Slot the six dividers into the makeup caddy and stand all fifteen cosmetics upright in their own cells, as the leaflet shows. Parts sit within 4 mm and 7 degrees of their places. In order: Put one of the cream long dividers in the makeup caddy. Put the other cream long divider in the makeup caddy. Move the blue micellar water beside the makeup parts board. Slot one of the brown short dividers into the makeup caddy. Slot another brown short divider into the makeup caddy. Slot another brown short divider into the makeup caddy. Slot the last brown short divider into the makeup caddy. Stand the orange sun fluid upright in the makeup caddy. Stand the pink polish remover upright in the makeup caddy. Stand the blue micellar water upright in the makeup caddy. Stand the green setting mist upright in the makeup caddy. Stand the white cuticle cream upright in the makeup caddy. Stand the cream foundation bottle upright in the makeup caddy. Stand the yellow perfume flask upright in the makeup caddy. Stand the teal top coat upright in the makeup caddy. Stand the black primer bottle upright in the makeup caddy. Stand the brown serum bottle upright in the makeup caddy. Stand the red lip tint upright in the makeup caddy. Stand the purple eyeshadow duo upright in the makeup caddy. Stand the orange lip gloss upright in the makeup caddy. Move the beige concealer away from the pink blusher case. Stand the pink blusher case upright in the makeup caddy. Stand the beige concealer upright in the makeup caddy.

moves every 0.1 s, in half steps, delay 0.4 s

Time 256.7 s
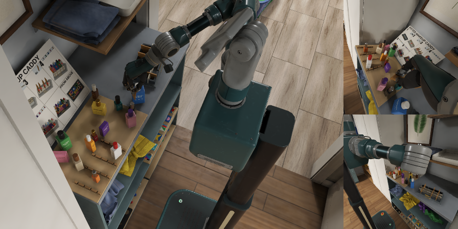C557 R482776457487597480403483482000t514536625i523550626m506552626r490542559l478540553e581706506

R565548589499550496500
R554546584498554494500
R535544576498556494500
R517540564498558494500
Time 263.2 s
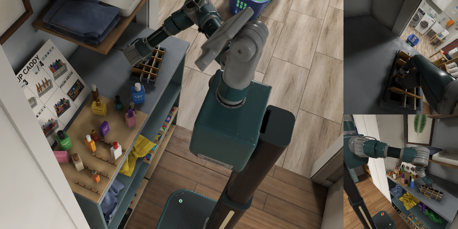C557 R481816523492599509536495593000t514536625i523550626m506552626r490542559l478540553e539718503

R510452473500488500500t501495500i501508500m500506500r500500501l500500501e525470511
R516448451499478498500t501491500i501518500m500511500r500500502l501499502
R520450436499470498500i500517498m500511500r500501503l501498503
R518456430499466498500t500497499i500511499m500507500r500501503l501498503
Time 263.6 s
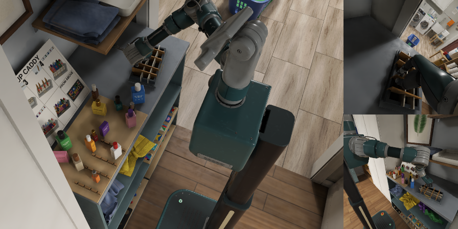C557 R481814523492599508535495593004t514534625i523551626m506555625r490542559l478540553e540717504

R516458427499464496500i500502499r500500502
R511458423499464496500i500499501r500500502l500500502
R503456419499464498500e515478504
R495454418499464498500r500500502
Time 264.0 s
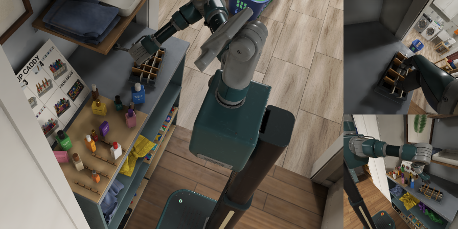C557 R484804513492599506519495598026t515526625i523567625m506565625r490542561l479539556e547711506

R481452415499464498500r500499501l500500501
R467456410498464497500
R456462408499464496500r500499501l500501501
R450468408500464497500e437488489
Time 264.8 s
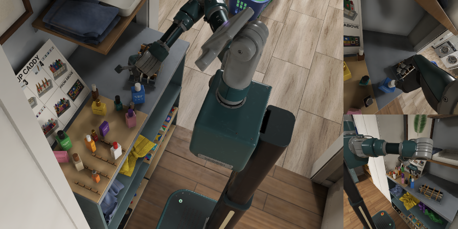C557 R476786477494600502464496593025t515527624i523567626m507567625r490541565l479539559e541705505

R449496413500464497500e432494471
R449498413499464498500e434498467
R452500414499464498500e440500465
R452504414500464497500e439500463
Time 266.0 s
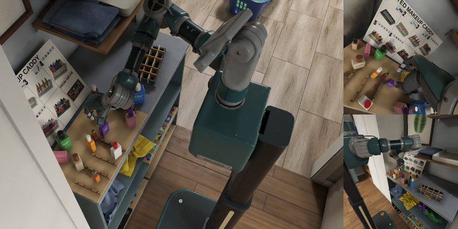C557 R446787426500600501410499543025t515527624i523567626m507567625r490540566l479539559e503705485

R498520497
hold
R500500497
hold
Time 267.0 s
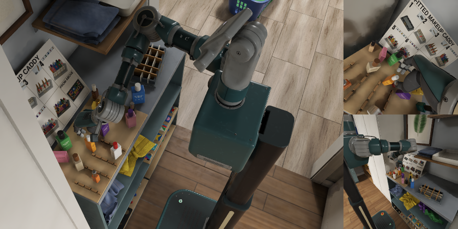C557 R438798417500600501405500530025t515527624i523567626m507567625r490540566l479539559e495712475

R504516499498500501500
R504526499e500514497
R502528499e497516492
R500520497e498508497
R500510497e498504497
Re499500498
hold
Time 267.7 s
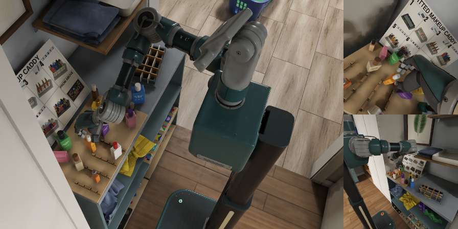C557 R438801417500600500405500530025t515527624i523567626m507567625r490540566l479539559e496714475

hold
hold
Rt500504500i500493499m500495500
hold
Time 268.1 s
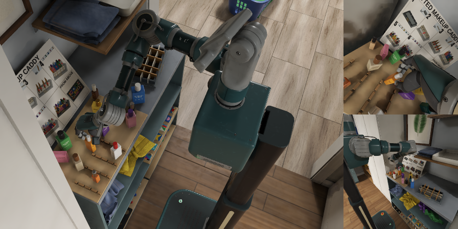C557 R438804417500600500405500530025t515527624i523567626m507567625r490540566l479539559e495715475

Rm500495500
Rt500503500i500496500m500495500
Rt500503500i500496500m500495500
Rt500503500m500495500
Rt500504500i500496500m500495500
Rt500499500i500499500m500499500
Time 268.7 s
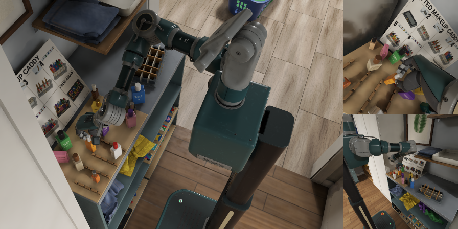C557 R438804417500600500405500530016t515530624i523561625m507562625r490540566l479539559e495715475

Rt501506498i500498499m500497498r500500499
Rt501513496i499495498m499495497r500500497l500500497
Rt502518494i499493497m499492496l501500497
Rr500500497
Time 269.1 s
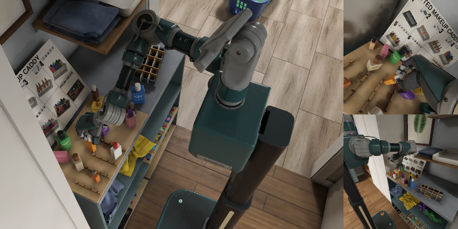C557 R438804417500600500405500530010t515532625i524557626m507557626r490540566l479539559e495715475

Rt501515495i498492497m500492496r500500497l501501498
R502496496l501500498
R502492496r500500497l500500498
R500486497r500500497l500500498
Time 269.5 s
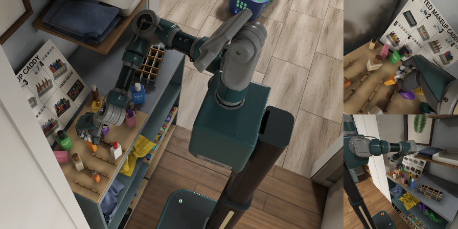C557 R438804417500600500405500530007t515534624i524557625m506556625r490540564l479539557e495715475

R502482499
R502478499r500501497l500501498
R500482497
R500490497
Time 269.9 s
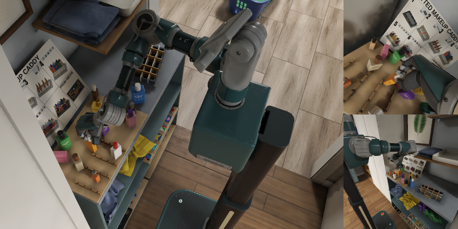C557 R438803417500600500405500530007t515535624i523557625m507556625r491540561l479540555e495715475

Rr499501499l500501499
hold
hold
R502482496r500501499l500501499
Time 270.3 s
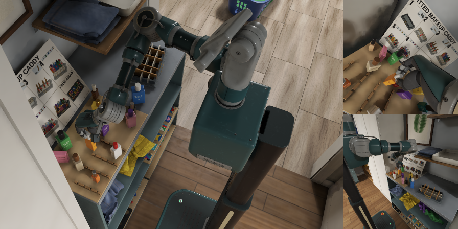C557 R438799417500600500405500530007t515535624i523557625m507556625r491541558l479541553e495712476

R502462496
R503438498
R511424502500498500500e510446517
R531422519
R555430539502496499500
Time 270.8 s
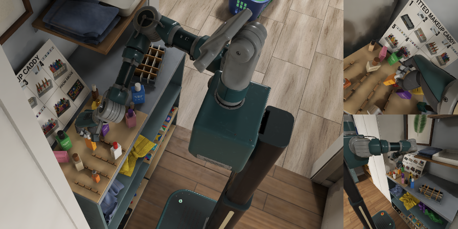C557 R438797417500600500405500530007t515535624i523557625m507556625r490542556l478542551e496710476

R569444561502494499500
R570454576502492499500e592462572
R565462583502492499500e606468571
R561466584501490502500e615470563
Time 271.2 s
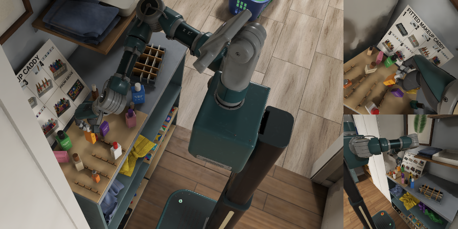C557 R440784419499600500404499529007t515535624i523557625m507556625r490542556l478542551e499702480

R561470584500490500500e628482558
R561472587502490499500e637490549
R563478587502490499500
R563484587501488502500e660526530
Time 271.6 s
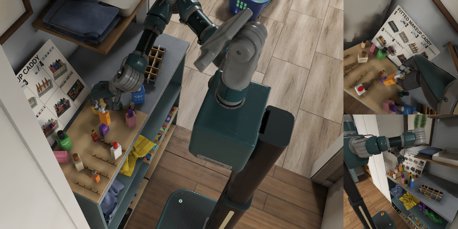C557 R454773434499600501403499525007t515535624i523557625m507556625r490542556l478542551e517694495

R566492588501488502500e661538514
R566500588503488500500e655546499
R563510587503488500500
R556520590503488500500
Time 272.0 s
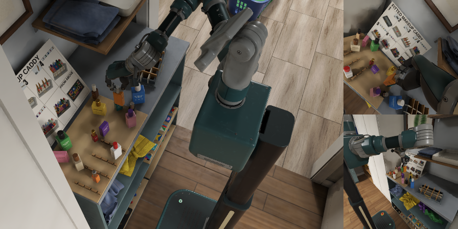C557 R467768453499600501402499517007t515535624i523557625m507556625r490542556l478542551e545692506

R540530597503490500500
R524540598502492499500
R503548596500494500500
R487552591501494502500
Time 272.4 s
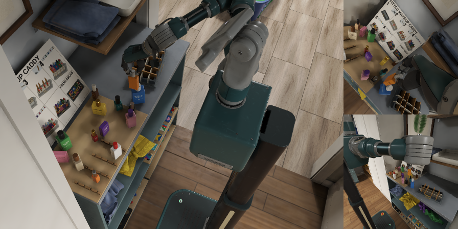C557 R481768472498600502400498509007t515535624i523557625m507556625r490542556l478542551e577701507

R477552581
R475546568
R478534548
R484524529
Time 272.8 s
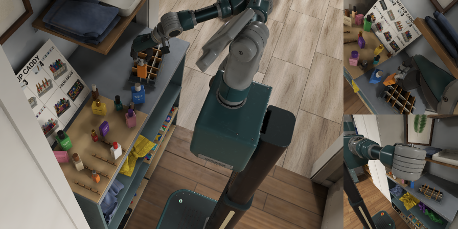C557 R486776492498600502400498503007t515535624i523557625m507556625r490542556l478542551e589705503

R492512513
hold
R500498497
hold
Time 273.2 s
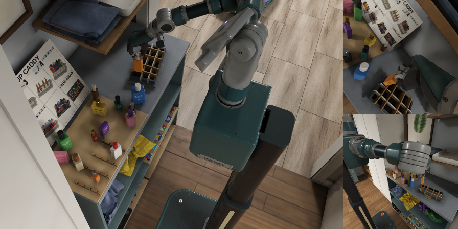C557 R481786508498600502400498501007t515535624i523557625m507556625r490542556l478542551e581704506

hold
hold
hold
hold
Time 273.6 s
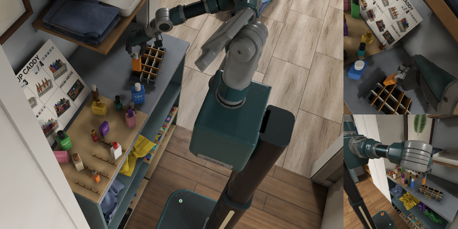C557 R480788510497600502400497501007t515535624i523557625m507556625r490542556l478542551e579704506

hold
R501498494
hold
R501498494
Rt500515495r500501500
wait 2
R503504493
R503508493503500500500
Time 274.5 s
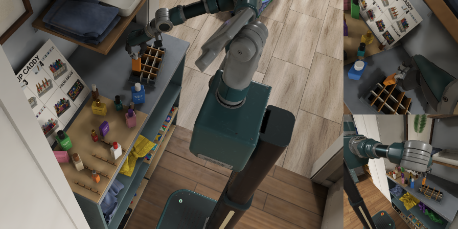C557 R480788510497600502400497501007t515535624i523557625m507556625r490542556l478542551e579704506

R503510493
R501510494
R502512496
R502512496
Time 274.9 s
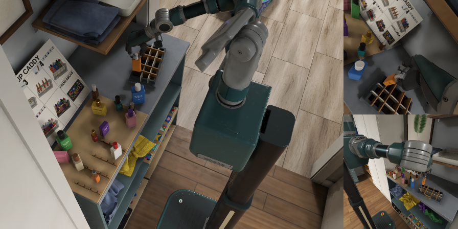C557 R480789509497600503400497501007t515535624i523556625m507556625r490543556l478542551e579704506

R502510496
R502510496
R502512496
R502512496
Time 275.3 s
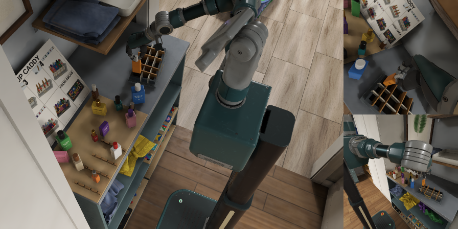C557 R480792509497600503400497501007t515535624i523556625m507556625r490543556l478542551e578704506

R503510498
R504508499e502508499
R505506496
R505506496
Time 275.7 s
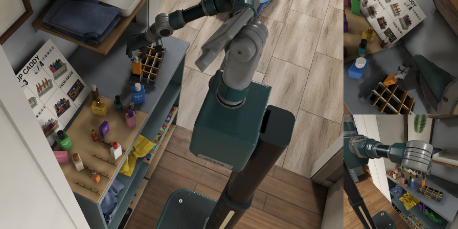C557 R480794509497600503400497501007t515535624i523556625m507556625r490543556l478542551e577705507

R502508496
R502514496
R499522496
R498528494
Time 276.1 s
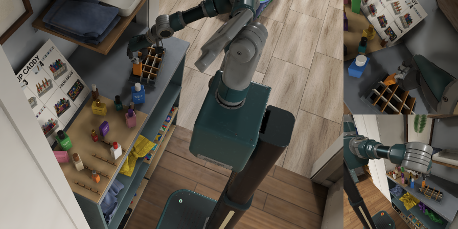C557 R481796510497600503400497501007t515535624i523556625m507556625r490543556l478542551e577706507

R498524494
R501514494
hold
hold
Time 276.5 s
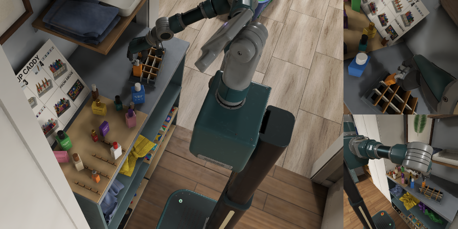C557 R481800510497600504400497501007t515535624i523556625m507556625r490543556l478542551e575706507

Rt500511497i499494498m499494498
Rt500504499i500498499m500498499
R501498494t500499500i500501500m500501500
R501494494t500499500
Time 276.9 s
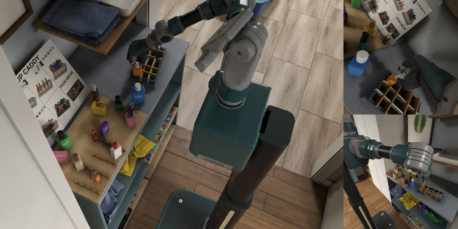C557 R481802510497600504400497501007t515535624i523556625m507556625r490543556l478542551e573707507

R500480493t500498500i499502500m500502500
R499462488500498500500t500498500i500502500m500502500
R500444473500496500500t500494500i500507500m500508500r500499501l500499501
R499436454500492500500t500489500i500512500m500513500r500498504l501498504
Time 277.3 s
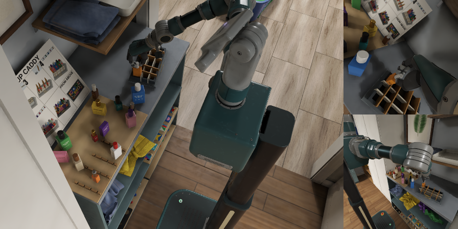C557 R481802510497600504400497501009t515533624i524558625m507557625r490543556l478542551e573707507

R496440429499486498500t500484500i500517500m500517500r500499504l500499503
R493454409499482498500t500487500i500515500m500515500r500499507l501498505
R492470394499480498500m500509500l500500503
R493484389498480497500r500499505l500500503
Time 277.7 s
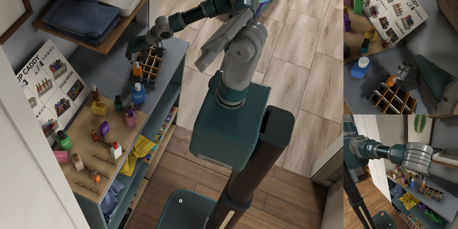C557 R481794507497600503400497499018t515529624i524562625m507562625r490542557l478542551e577706507

R493496389498478497500l500500502
R493502389499478498500
R493510389499478498500
R495518390499480498500l500500501e434504504
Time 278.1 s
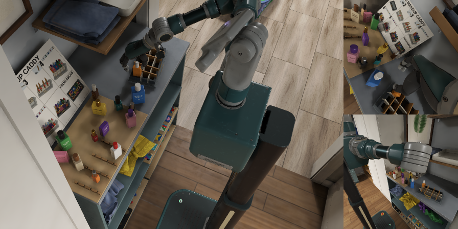C557 R479785488498600502401498486049t515515624i524579625m507579625r490541564l478540557e578705506

R494534396499480498500
R495546405499482498500
R497560428499486498500l501499501
R500564453497492500500
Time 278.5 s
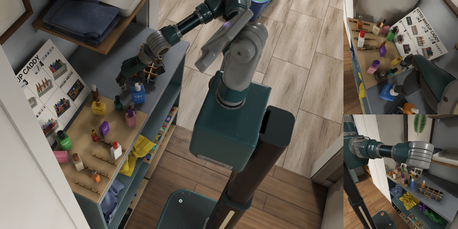C557 R477786466499600501404500471050t515514624i524579625m507579625r490540566l478540558e569706508

R501556474498496501500
R501542487
R501522494
hold
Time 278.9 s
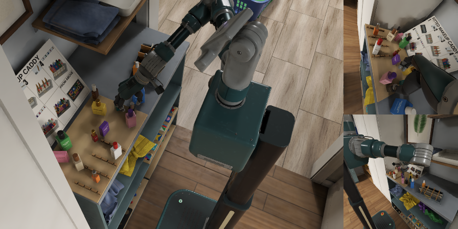C557 R476797449501600501408501460050t515514624i524579625m507579625r490540566l479539559e554710507

hold
hold
hold
R500500500
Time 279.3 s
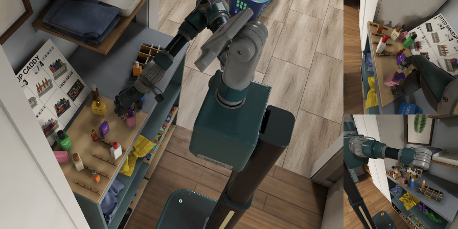C557 R476805446500600500409500459050t515514624i524579625m507579625r490540566l479539560e550717506

hold
hold
hold
hold
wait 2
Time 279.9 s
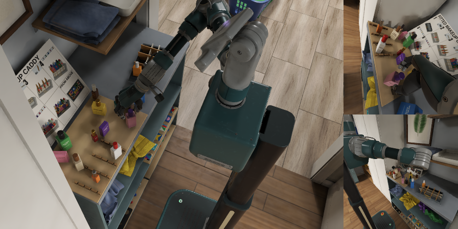C557 R476805447500600500409500459050t515514624i524579625m507579625r490540566l479539560e551716506

R503506498
R506514498
R505522496
R502526496
R500518497
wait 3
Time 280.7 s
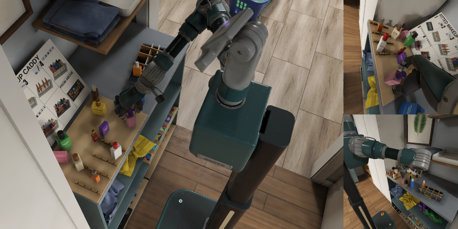C557 R477808447500600500409500459050t515514624i524579625m507579625r490540566l479539560e550719506

Rt500505500i500495500m500495500
hold
Rt500505500m500495500
Rt500504500i500496500m500495500
Rt500504500i500496500m500495500
Ri500496500m500495500
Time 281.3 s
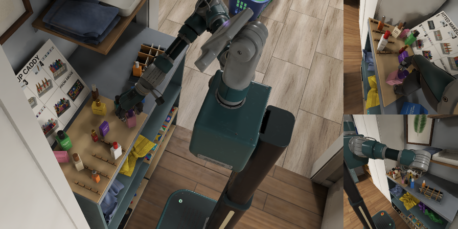C557 R477810447500600500409500459046t515516624i524577625m507577625r490540566l479539560e550719506

Rt500504500i500496500m500498500
Rt500499500i500501500
Rt501505499i500499500m500497499l500500499
Rt501511498i499496499m500494498r500500497l500500498
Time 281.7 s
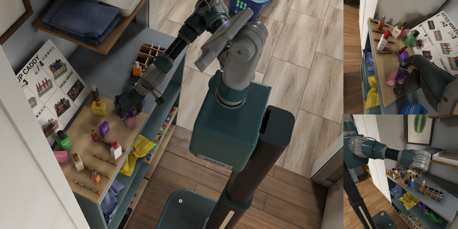C557 R477810447500600500409500459037t515521624i524573625m507572625r490540566l479539560e550719506

Rt501515497i499493499m499492497l500500497
Rr500500497
Ri500493499m499492498r500500497l501501497
R502498496m500492498r500500497
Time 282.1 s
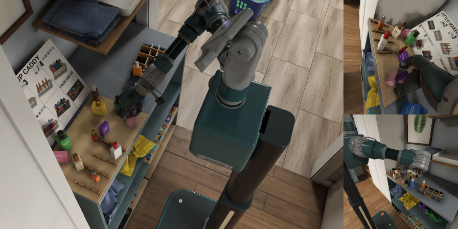C557 R477810447500600500409500459036t515520624i524572625m507571626r490540566l479539559e550719506

R502492496r500500497l501501498
R500486497t501514497r500500497l500500498
R500480497
R500478497r500501498l500500498
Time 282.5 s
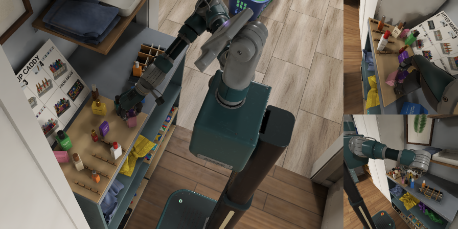C557 R477810447500600500409500459033t515522624i524570625m506570625r490540562l479540556e550719506

R502482496502500499500
hold
Rt500514497r499501499l500501499
hold
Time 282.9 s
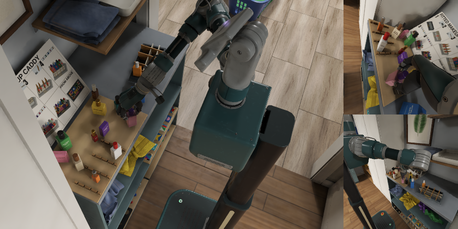C557 R477807447500600500409500459033t515522624i524570625m506570625r491540559l479540553e551718506

hold
R505484496r500501499l500501499
R509466496e514478505
R524446495e530466508
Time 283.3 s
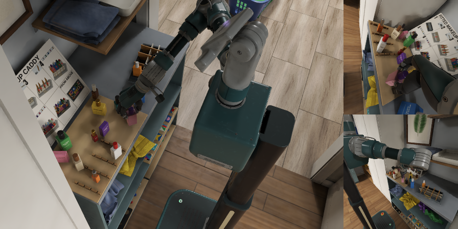C557 R477805447501600501409501459033t515522624i524570625m506570625r491541558l479540552e551717506

R538432502e553458508
R551424520500502500500
R557424541500504500500
R554436564500506500500
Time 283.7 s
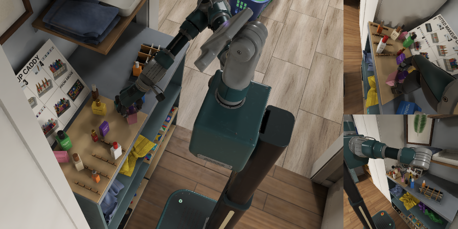C557 R478802447501600501409501459033t515522624i524570625m506570626r490542556l478542551e552715507

R546452580500510500500
R535466596499514498500
R525476603499518498500
R518484606500522500500
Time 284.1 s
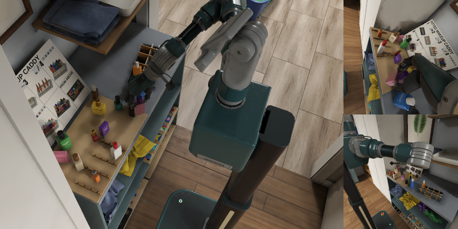C557 R488786453500600501408500461033t515522624i524570625m506570626r490542556l478542551e575706507

R512490608502526499500
R505494610502528499500
R500498609500530500500
R493504609500532500500
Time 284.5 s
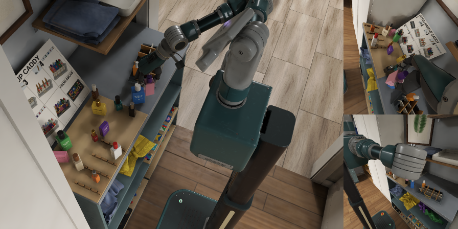C557 R495779473500600500404500471033t514522624i524570625m506570626r490542556l478542551e594705502

R486512607500534500500
R471522600500534500500
R459532587501534502500
R448544558503526500500
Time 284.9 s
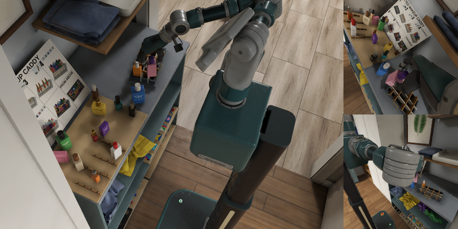C557 R496778497500600499400500492033t514522624i524570625m506570626r490542556l478542551e597705500

R446552527503518500500
R459548505t502514497r500501499e437502519
R478538496501504502500e458500511
R493520493501502502500
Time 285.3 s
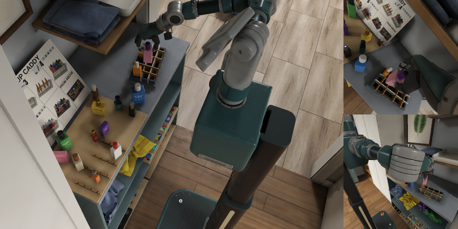C557 R491783515500600499401500513033t514522624i524570625m506570626r490542556l478542551e590705503

hold
hold
hold
hold
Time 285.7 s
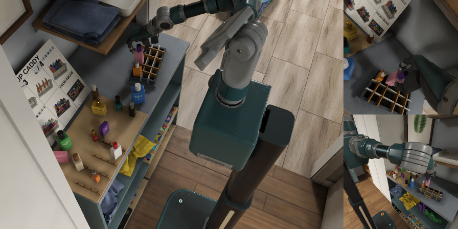C557 R482793520500600499402500521033t515522624i524570625m506570626r490543556l478542551e578705506

hold
hold
R501498494
hold
hold
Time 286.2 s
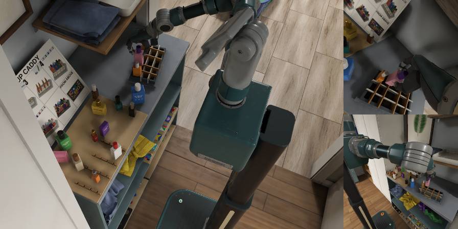C557 R482794519500600499402500522033t515522624i524570625m506570625r490543556l478542551e577705506

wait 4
R500500490
R502502486
R501502487
hold
hold
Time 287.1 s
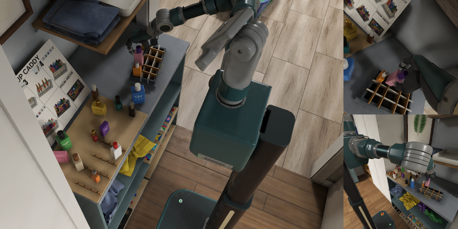C557 R482794519500600499402500522033t515522624i524570625m506570625r490543556l478542551e577705506

R502498496
hold
hold
hold
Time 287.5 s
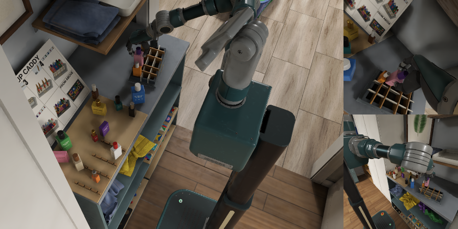C557 R482794518500600499402500522033t515522624i524570625m506570626r490543556l478542551e577706507

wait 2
R502498496500500503500
hold
R501504494
R499508496
R499512496
R502512496
